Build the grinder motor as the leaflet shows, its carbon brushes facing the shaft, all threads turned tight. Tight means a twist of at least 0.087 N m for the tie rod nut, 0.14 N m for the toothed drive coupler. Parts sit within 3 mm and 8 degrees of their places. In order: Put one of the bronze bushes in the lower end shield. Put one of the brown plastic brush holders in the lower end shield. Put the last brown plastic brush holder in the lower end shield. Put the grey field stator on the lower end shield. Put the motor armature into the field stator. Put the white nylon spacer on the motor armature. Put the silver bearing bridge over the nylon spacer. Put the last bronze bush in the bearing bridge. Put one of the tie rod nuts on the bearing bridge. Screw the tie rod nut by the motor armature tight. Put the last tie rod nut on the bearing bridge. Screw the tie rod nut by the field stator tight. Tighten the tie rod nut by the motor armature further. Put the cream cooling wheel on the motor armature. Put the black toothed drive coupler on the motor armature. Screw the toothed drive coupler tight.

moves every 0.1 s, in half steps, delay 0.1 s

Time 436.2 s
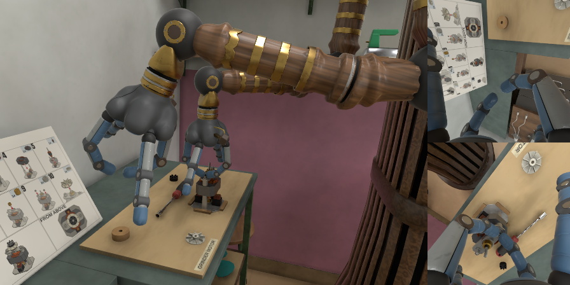C516 R498584463500600500407500537005t500488663i635500666m502512663r362500664e598503492 L457553385458591502578535551016t500518663i645500659m500483662r356500659e589501369

Rt500507495i496500503m498488491r504500503
Ri497500502m497487491r504500503
R502502502500504500500t500508495i497500502m497486490r505500503
R502502502500516500500t500509494i497500502m497485489r503500502
R502502502500526500500i497500502m497485488r503500501
R502502502500520500500t500510493i497500502m497484487r503500502
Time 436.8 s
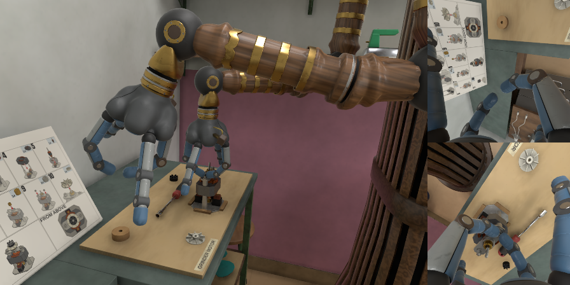C516 R498584463500600500410500544004t500488663i629500670m502512663r370500670e598503492 L457553385458591502578535551016t500518663i645500659m500483662r356500659e589501369

Ri497500502m496483487r504500502
hold
Rt500511491i497500501m496482485r504500502
R502502500500504500500i498500501m496481484r503500502
R502502500500518500500t500512491i497500501m495480484r503500502
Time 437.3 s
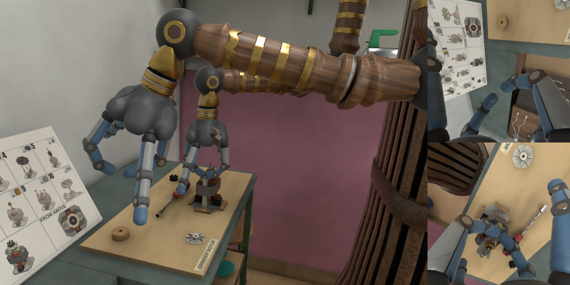C516 R498584463500600500414500550004t500488663i624500673m502512663r376500673e598503492 L457553385458591502578535551016t500518663i645500659m500483662r356500659e589501369

R502502502500528500500t500512490i496500502m495479483r503500502
R502502502500520500500
Rt500513489i496500502m495478481r503500501
hold
Rt501514489i497500502m495477480r503500501
R502502502500504500500t501514489i497500501r503500501
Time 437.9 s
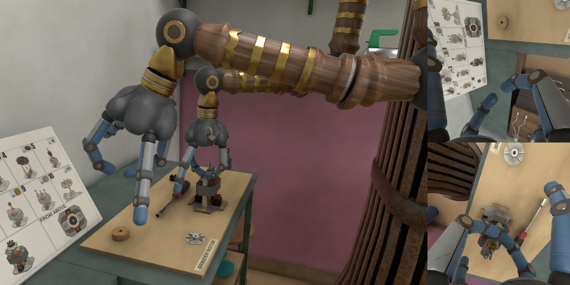C516 R498584463500600500421500561004t500488663i619500676m503512664r381500675e598503492 L457553385458591502578535551016t500518663i645500659m500483662r356500659e589501369

R502502502500516500500
R502502502500526500500
R502502502500520500500
hold
Rt501514489m493477480r501500501
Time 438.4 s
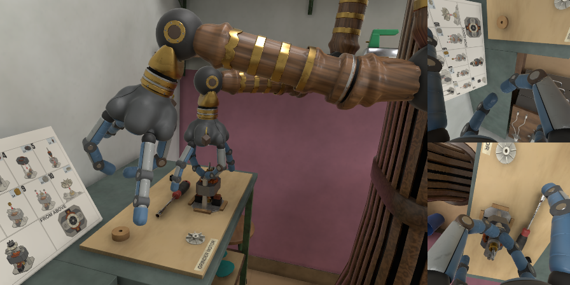C516 R498584463500600500430500572004t500488663i616500676m503512663r384500676e597503492 L457553385458591502578535551016t500518663i645500659m500483662r356500659e589501369

hold
Rt501510493m497483487
R504502502498494500500t500503498m498495497r500500499
R504502502498484500500t500499500m500501500
R504500502500464500500t500498500r499500499
R504500502500448500500t500497500m500503500
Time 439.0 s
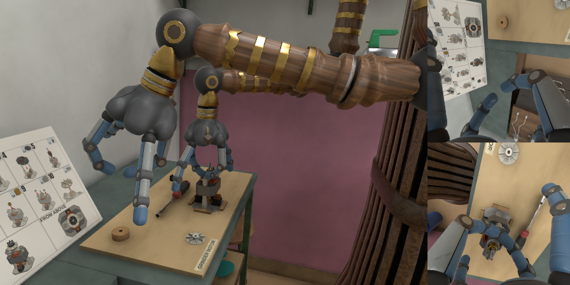C516 R498584463500600500421501561005t500488663i616500676m503512663r384500676e598503492 L457553385458591502578535551016t500518663i645500659m500483662r356500659e589501369

R502500500500442500500t500497500m500503500
R502500500500446502500t500496500i507500497m500505500r493500497
R502498500500468502500i516500492m498503500r482500491
R502498502500490500500i517500490r482500490
Ri516500489r484500489
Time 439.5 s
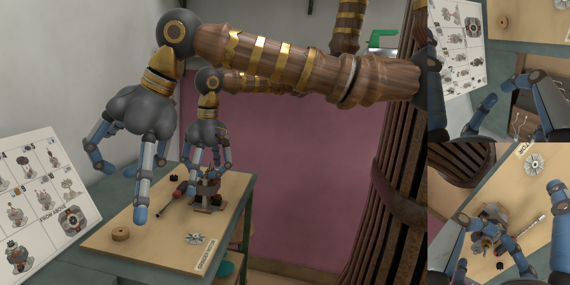C516 R498584463500600500404500529015t500483663i630500670m501517663r369500669e598503492 L457553385458591502578535551016t500518663i645500659m500483662r356500659e589501369

Ri514500489m499500500r487500490
R502498500500498500500i510500493r490500492
R504496500500484500500i506500496
R504492500500470500500i503500497
R502494500500466500500
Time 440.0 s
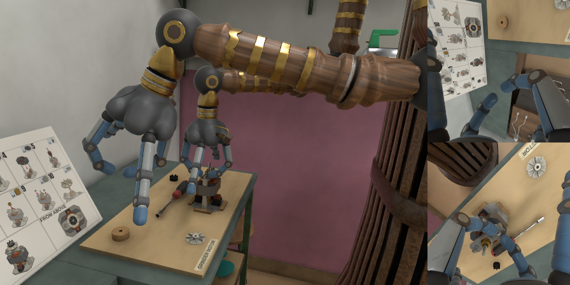C516 R498583463500600500401500517015t500483663i645500659m500517663r355500658e598503492 L457553385458591502578535551016t500518663i645500659m500483662r356500659e589501369

R502498500500470500500i502500498r499500499
R502500500500484500500
hold
hold
Rt500501500i502500498m500499500
Rt500505500i502500498m500494500
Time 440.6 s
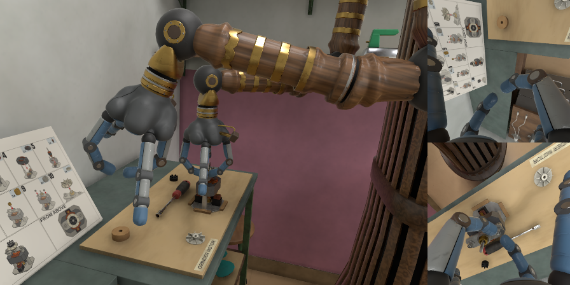C516 R498583463501600500400501503015t500483663i644500660m500517663r354500657e597503492 L457553385458591502578535551016t500518663i645500659m500483662r356500659e589501369

Rt500505500
Rt500505500m500494500
Rt500505500m500494499
Rt500505500m500494499
Rt500503497m500494495r501500501
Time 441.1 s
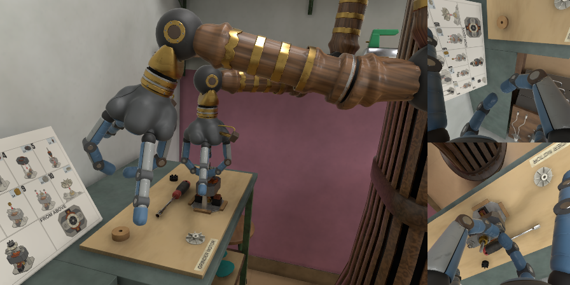C516 R498583463501600500400501504002t500489665i643500660m500511665r354500657e597503492 L457553385458591502578535551016t500518663i645500659m500483662r356500659e589501369

Rt500508491i499500500m500486488r505500504
Rt500513486i495500504m500479480r508500506
Rt500515487i493500506m500478480r508500506
Ri494500504r508500506
R504498500500508502500i496500503r508500505
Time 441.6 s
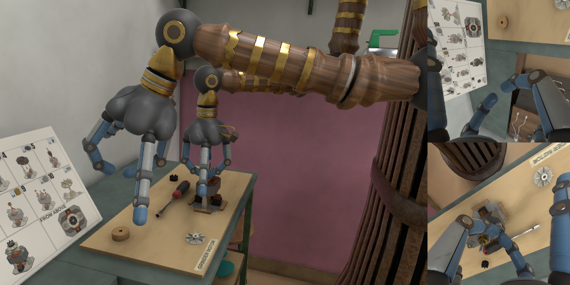C516 R498583463501600500400501503003t500488664i635500667m500511664r362500664e597503492 L457553385458591502578535551016t500518663i645500659m500483662r356500659e589501369

R504498500500522502500i496500503r508500505
R502498500500532500500i494500504r508500505
R502498500500536500500i497500502m499477480r506500504
R502498500500526500500r506500504
R502498500500512500500t500516486i499500500m497477480r506500504
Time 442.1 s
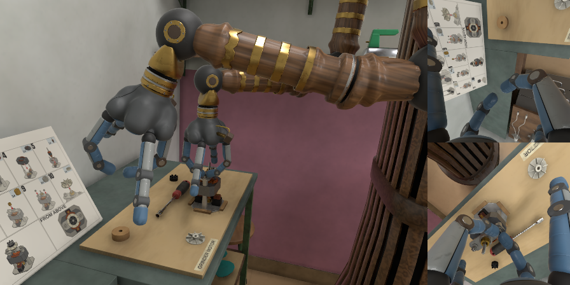C516 R498583463500600500404500526003t500488664i628500672m502511664r374500671e598503492 L457553385458591502578535551016t500518663i645500659m500483662r356500659e589501369

Ri499500500r507500504
Ri498500501r508500504
Ri495500503
R502500498500510500500
R502500498500524500500
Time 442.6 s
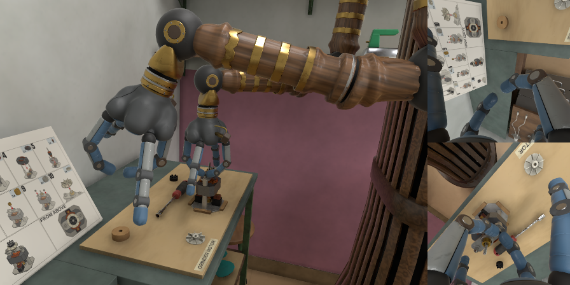C516 R498583463500600500405500530003t500488664i624500674m503511665r383500676e598503492 L457553385458591502578535551016t500518663i645500659m500483662r356500659e589501369

R502500498500524500500
R502500500498514500500
hold
Rm495477480
hold
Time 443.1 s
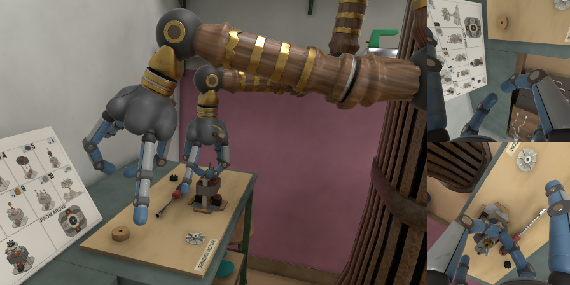C516 R498583463500600499409501542004t500488664i622500675m503511665r384500677e598503492 L457553385458591502578535551016t500518663i645500659m500483662r356500659e589501369

R502500500500510500500
R504500500500524500500
R504500500500524500500
R504500500500514500500
Rm494477479
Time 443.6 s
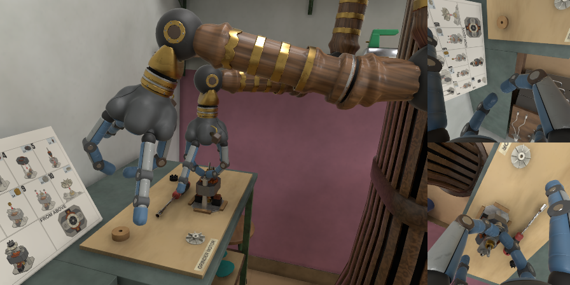C516 R498583463500600499416500554004t500488664i622500675m503511665r384500677e598503492 L457553385458591502578535551016t500518663i645500659m500483662r356500659e589501369

hold
hold
R504500500500508500500
R504500500500524500500
R504500500500526500500t501516485m493477479
hold
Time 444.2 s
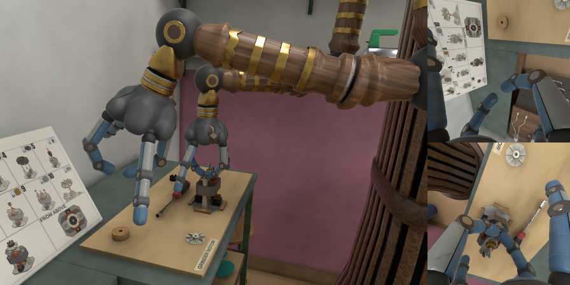C516 R498583463500600499422500563004t500488664i622500675m503511665r384500677e598503492 L457553385458591502578535551016t500518663i645500659m500483662r356500659e589501369

Rt501516486
hold
hold
R504500502500508500500
R504500502500518500500t501516486m492477479
R504500500500518500500t501516486
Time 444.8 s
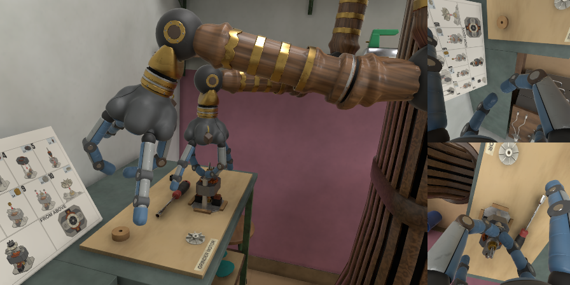C516 R498583463500600500430500571003t500488664i622500675m503511665r384500677e598503492 L457553385458591502578535551016t500518663i645500659m500483662r356500659e589501369

Rt501516486
Rt502515486m492477479
Rt502515486
Rt502515486
R504500500500508500500t501515486
R504500500500518500500t501515486
R504500500500518500500t502515486m492477479
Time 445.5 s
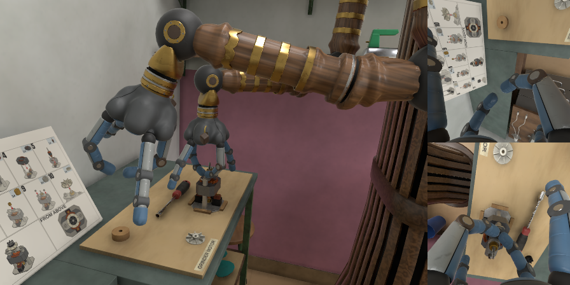C516 R498583463500600500435500576003t500489664i622500675m502511665r384500677e598503492 L457553385458591502578535551016t500518663i645500659m500483662r356500659e589501369

Rt501515486
Rt502515487
Rt502515487
Rt501514488m495477480
R504498500500496500500t501507494m497488491
R504498500500490500500t500499500m500499500
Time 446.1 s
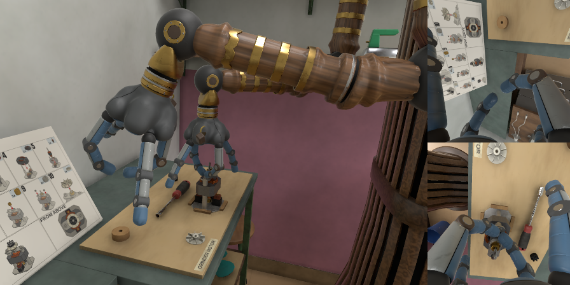C516 R498583463500600500439500579003t500489664i622500675m501511665r384500677e598503492 L457553385458591502578535551016t500518663i645500659m500483662r356500659e589501369

R504498500500466500500m500501500
R504500500500432500500t500498500m500502500
R502500500500412500500t500497500m500503499
R502498502500408500500t500496500m500504500
R502498502500426500500t500496499i511500493m500506499r487500493
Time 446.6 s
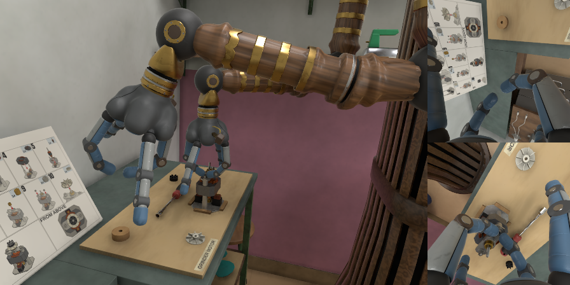C516 R498583463500600500404500528009t500485664i622500675m501514664r384500677e598503492 L457553385458591502578535551016t500518663i645500659m500483662r356500659e589501369

R502500500500462500500i517500489m499504499r483500491
Ri518500488m499502499r483500490
R502498500500500500500r485500490
Ri508500493r487500490
R502498502r490500492 Lt500503503i500500499m500497503r498500499
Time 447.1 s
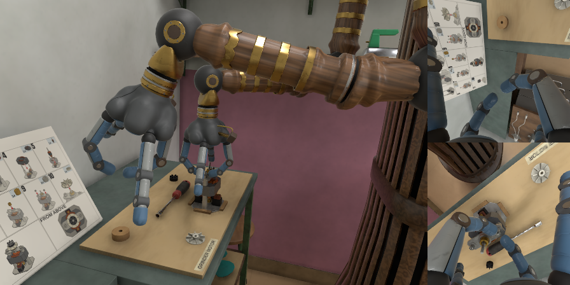C516 R498583463500600500401500512016t500483663i642500661m500518663r360500662e598503492 L457553385458591502578535551016t500518663i645500659m500483662r356500659e589501369

Lt500520514i493500506m500479514r506500505
Ri502500498 Lt500549520i480500513m501446521r520500514
Lt500571514i478500514m501428516r530500518
Lt500565502i475500512m500431501r527500514
Lt500541495m500457494
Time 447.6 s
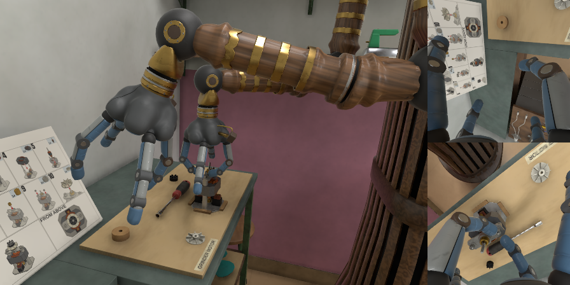C516 R498583463500600500401500512016t500483663i646500658m500518663r355500658e598503492 L457553385458591502578535551162t500592683i619500676m500410684r383500676e589501369

hold
Lt500506498
hold
R502494500t500499500 L508500507500500498500t500490500i494500500m500504500r506500500
R502482500 L519500519501500492500t500487500i489500500m500510500r512500500
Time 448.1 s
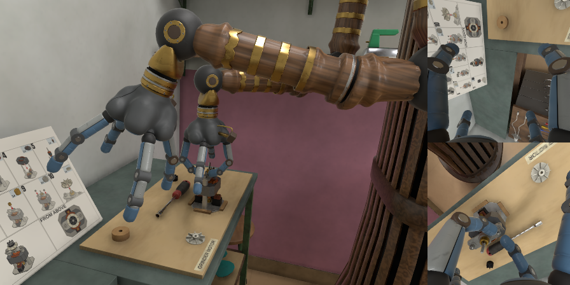C516 R498583463500600500401500512016t500482663i646500657m500518663r355500658e598503492 L457553385458591502578535551195t500607679i608500679m500392679r391500679e589501369

R504470504500496502500 L528504530499500488500t500489500i488500500m500511500r512500500
R505462514502490502500 L532512536499500486500t500494500i488500500m500511500r511500500
R506456530506482504500 L536518538499500488500t500496500i488500500m500511500r512500500
R509454553508476507500 L536520538499500488500t500496500i488500500m500511500r512500500
R511458575508474507500e532500526 L536520538501500488500t500495500i488500500m500511500r512500500
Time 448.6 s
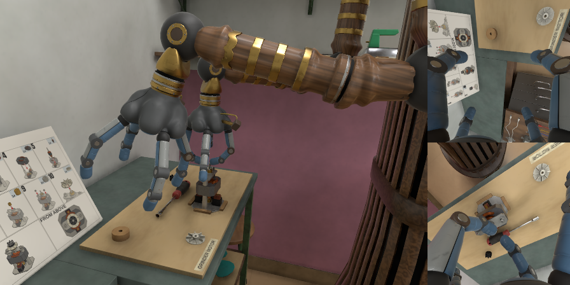C516 R499572470496600503400496499017t500482663i646500657m500518663r355500658e602503494 L466557394469595501582526551162t500593679i588500679m500411679r412500679e589501369

R514462591508472507500 L536522538501500490500t500493500i488500500m500511500r512500500
R514464599510470507500 L536524536501500490500t500492500i488500500m500511500r512500500
R513468603510472507500 L534526536501500490500t500492500i488500500m500511500r512500500
R513474601510472507500 L534526534499500490500t500491500i488500500m500511500r512500500
R515476601512474505500 L532528534499500492500t500491500i488500500m500511500r512500500
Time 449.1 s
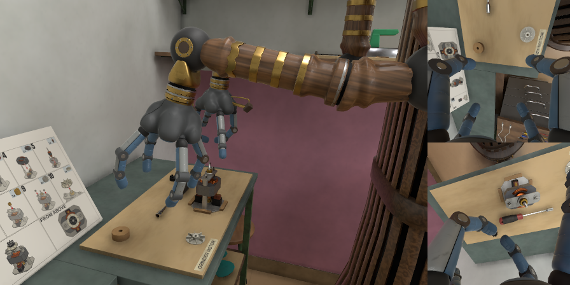C516 R502563496489599508404491472017t500482663i646500657m500518663r355500658e613503501 L475564404478598501584518551133t500580679i570500679m500427679r430500679e589501369

R515476601512474505500 L532530532501500492500t500491500i488500500m500512500r512500500
R513478601512474505500 L532530530501500490500t500491500i488500500m500512500r512500500
R514480599512474505500 L530530530501500490500t500489500i488500500m500512500r512500500
R515482601512476505500 L530534530501500492500t500488500i488500500m500513500r512500500
R515482601514476505500e527494522 L528536530501500492500t500488500i488500500m500513500r512500500
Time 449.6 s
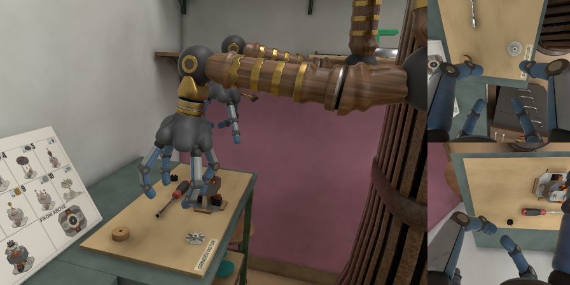C516 R506557527481597515416492446017t500482663i646500657m500518663r355500658e621501505 L484574414487599500585511552094t500562679i550500679m500448679r450500679e589501370

R515482601514474505500 L528536528501500492500t500487500i488500500m500513500r512500500
R513484601514474505500 L526538528501502492500t500487500i488500500m500513500r513500500
R515486601516474505500 L525540524501500492500t500487500i488500500m500513500r512500500
R514486599516472503500 L521542521501500492500t500487500i494500500m500507500r506500500
R514486599518472503500 L519546519501500492500t500487499i496500499m500506499r504500499
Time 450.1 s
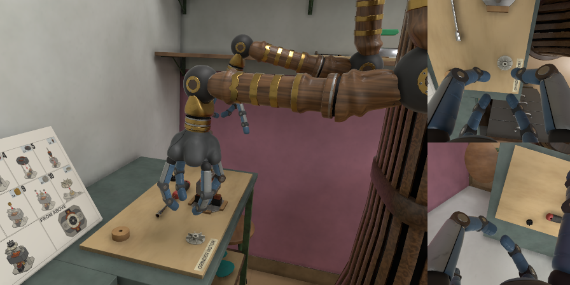C516 R509554552474594521432497427017t500482663i646500657m500518663r355500658e627500510 L490584420494600500586505551059t500543679i535500679m500464680r465500679e586502371

R514492591518472503500 L517546513500500494500t500497499i495500498m500506498r505500498
R513498577520470503500e522490526 L511542509500500494500t500496498i490500497m500510497r510500497
R509500551516476503500 L508538507t500496500i500500501m500501500r500500501
R505498520508488503500 L506536504500500496500t500497499i499500499m500502499r501500499
R504498502 L506528500t500501501i504500501m500496501r495500501
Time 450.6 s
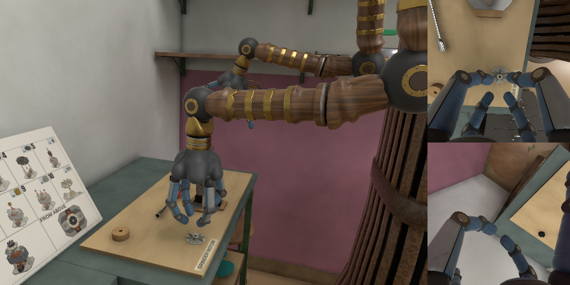C516 R511553570468591526450507414017t500482663i646500657m500518663r355500658e631498514 L493596423499600499586501552043t500534678i530500678m500471678r470500678e582502373

Lt500499501i503500501
hold
hold
hold
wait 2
R500498494 L500500496
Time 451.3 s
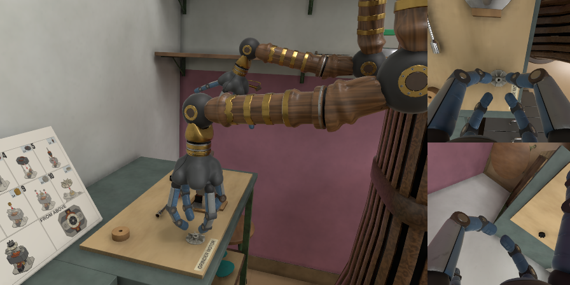C516 R511553570467591526450507414017t500482663i646500657m500518663r355500658e631498514 L493598423499600499586501552045t500533679i533500679m500468678r467500678e582503373

hold
hold
hold
L502512498
L502526498
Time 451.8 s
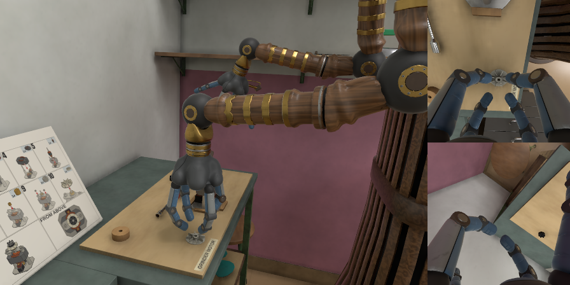C516 R511553570467591526450507414017t500482663i646500657m500518663r355500658e631498514 L493599423499600499586501552045t500533679i533500679m500468678r467500678e582503373

L502534498
L500532498
L502524496
L502516496
L502508498
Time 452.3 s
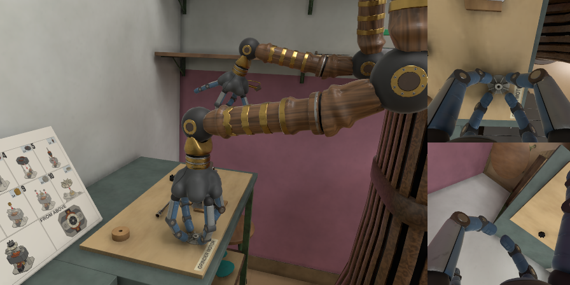C516 R511553570467591526450507414017t500482663i646500657m500518663r355500658e631498514 L493607423500600499586501552045t500533679i533500679m500468678r467500678e580503374

hold
hold
Lt500495500i495500500m500504500r504500500
hold
Lt500495500i495500500m500504500
Lt500495500i495500500m500504500r504500500
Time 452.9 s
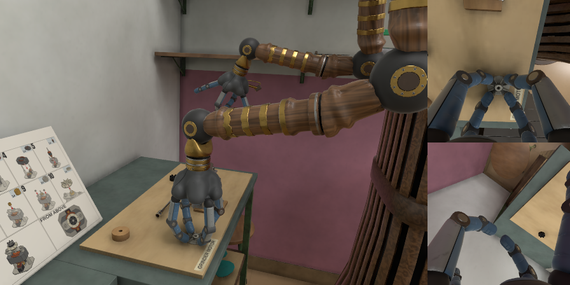C516 R511553570467591526450507414017t500482663i646500657m500518663r355500658e631498514 L493607423499600500586501551036t500527679i528500679m500471678r471500678e580503374

Lt500495500i495500500m500504500r504500500
Lt500495500i495500500m500504500r504500500
Lt500495500i499500500m500499500r499500500
Lt500494500
Lt500493499m500500499
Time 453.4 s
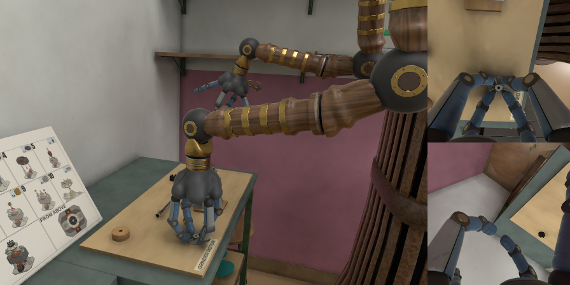C516 R511553570467591526450507414017t500482663i646500657m500518663r355500658e631498514 L493606423499600500586501551030t500522680i526499680m500471679r472499679e580503374

Lt500493499
Lt500496497i493501497m500506497r504501498
Lt500494496i489502495m500511496r509501497
Lt500493495i488502494m500512495r509501496
Lr507501497
hold
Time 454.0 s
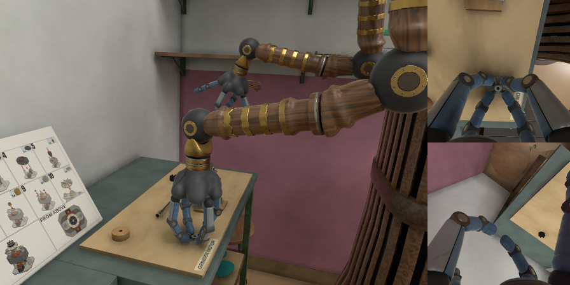C516 R511553570467591526450507414017t500482663i646500657m500518663r355500658e631498514 L493606423499600500586501552030t500521680i526499679m499471679r478499676e580503374

Li489501495
hold
Rt500496503i498500502m500504503r501500501
Rt500477514i490500508m500524514r509500508
Rt500450520i478500515m500557520r522500515
Rt500431514i470500518m500572514r529500518
Rt500441503i474500513m500561501r526500513
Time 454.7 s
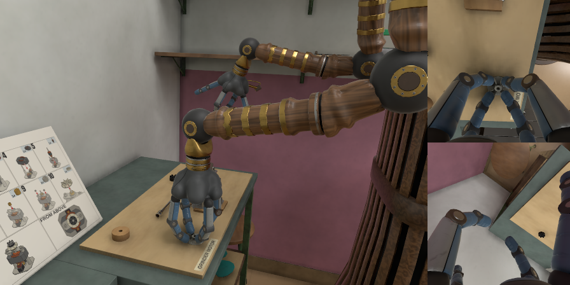C516 R511553570467591526450507414094t500444682i630500669m500557683r369500669e631498514 L493606423499600500586501551030t500521680i526499679m499471679r479499675e580503374

Rt500460495m500540494
hold
hold
hold
hold
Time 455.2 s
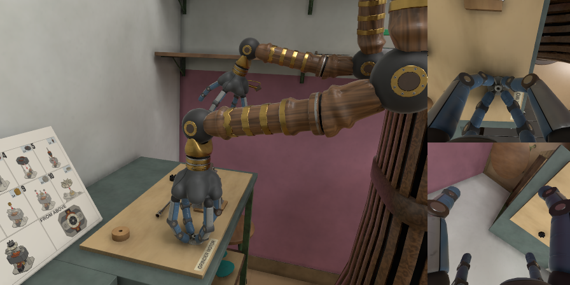C516 R511553570467591526450507414196t500391679i610500678m500609679r389500679e631498514 L493606423499600500586501551030t500521680i526499679m499471679r479499675e580503374

Rt500509500i493500500m500494500r506500500 L502484498
Rt500513500i488500500m500489500r512500500 L502464498
Rt500511500i488500500m500488500r512500500 L502446502t500493497i492501496m501508497r499501501
Rt500507500i488500500m500489500r511500500 L505434510i491501496m501509496r500501500
Rt500504500i488500500m500489500r512500500 L506420526500502500500i490501496m501510496r501501500
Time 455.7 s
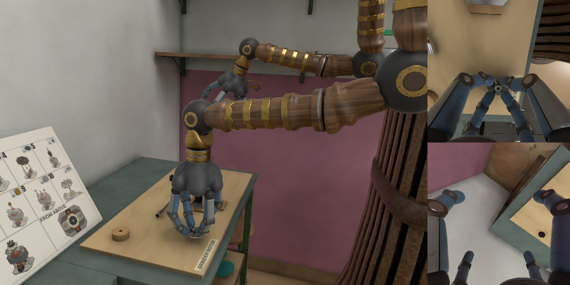C516 R511553570467591526450507414171t500405679i595500679m500596679r404500679e631498514 L494596424499600500586501551030t500521680i526499679m499471679r479499676e583502373

Rt500504500i488500500m500489500r512500500 L507414543t500492496i489501495m501511495r502501499
Rt500505500i488500500m500489500r511500500 L510418559500502498500
Rt500507500i488500500m500489500r512500500 L511428575500502498500
Rt500508500i488500500m500488500r512500500 L513440585
Rt500509500i488500500m500488500r512500500 L514450591500502500500
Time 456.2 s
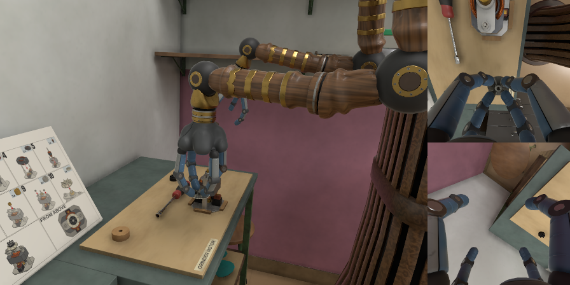C516 R511553570467591526450507414148t500413679i578500679m500580679r421500679e631498514 L496577439499600500587501550030t500521680i525499680m499471679r479499675e579503376

Rt500509500i488500500m500488500r512500500 L516460595500504500500
Rt500509500i488500500m500488500r512500500 L516470595
Rt500509500i488500500m500488500r512500500 L514480587500502498500
R502498496t500509500i488500500m500488500r512500500 L513488575502502498500
Rt500511500i488500500m500488500r512500500 L510498559
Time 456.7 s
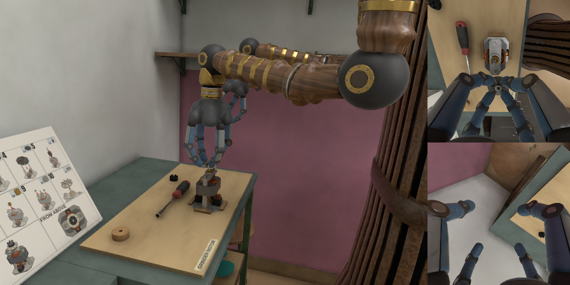C516 R511553570467591526450507414115t500427679i560500679m500561679r439500679e631498514 L500568464499600499588501548030t500521680i525499680m499472679r480499675e566503385

Rt500512500i488500500m500488500r512500500 L507504541502502500500
Rt500512500i488500500m500487500r512500500 L505502520
Rt500513500i488500500m500487500r512500500 L504500504
Rt500513500i488500500m500487500r513500500
Rt500513500i489500500m500487500r513500500
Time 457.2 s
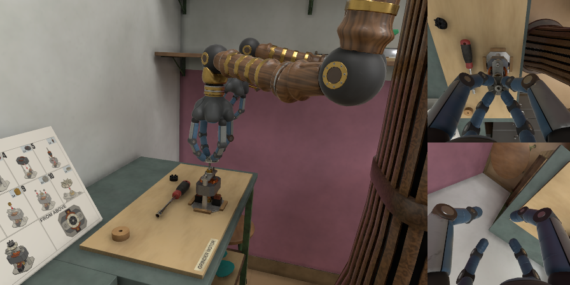C516 R511553570467591526450507414076t500447679i541500679m500542679r457500679e631498514 L502569472499600499588501547030t500521680i525499680m499471679r480499675e563503388

Rt500513500i495500500m500494500r506500500
Rt500513500i496500500m500495500r505500500
Rt500502499i496500499m500496499r504500499
Rt500504498i491500497m500491497r509500497
Rt500505500i499500500m500499500r501500500
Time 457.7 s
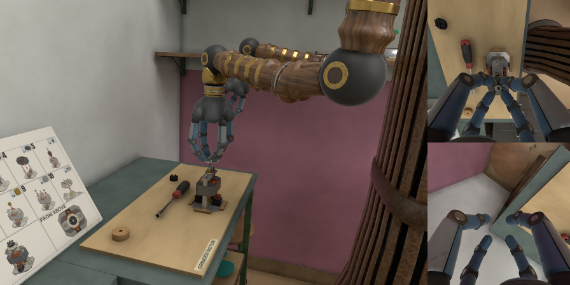C516 R511553570467591526450507414049t500462679i532500679m500531679r468500679e631498514 L502569472499600500588501547030t500521680i525499680m499471679r480499675e563503388

Rt500505499i497500499m500496499r504500499 L500500498
Rt500507498i493500497m500493497r508500497 L498504500500502500500
Rt500501501i503500501m500503501r497500501 L498506500
Ri505500502 L498508498
Rt500498501 L500506498
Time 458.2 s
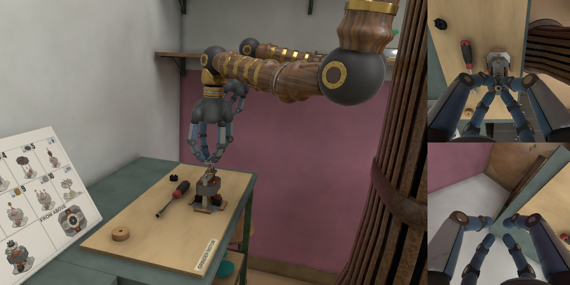C516 R511553570467591526450507414038t500469678i528500677m500527678r473500678e631498514 L501570473499600500589501546030t500521680i525499680m499471679r480499675e562503388

L502506498
Rm500501500 L502506496
L502506496
L502504496
L502502498
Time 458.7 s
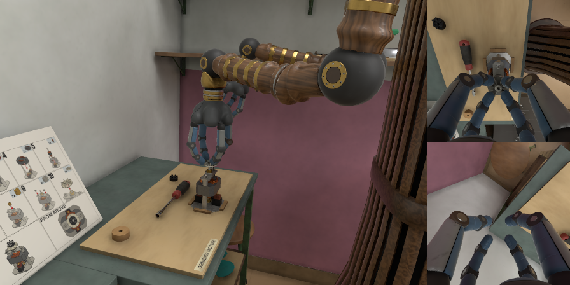C516 R511553570467591526450507414044t500468679i531500679m500531679r468500679e631498514 L501572473499600500589501546030t500521680i525499680m499471679r480499675e563503388

L500500498
hold
hold
L502502496
L502508496
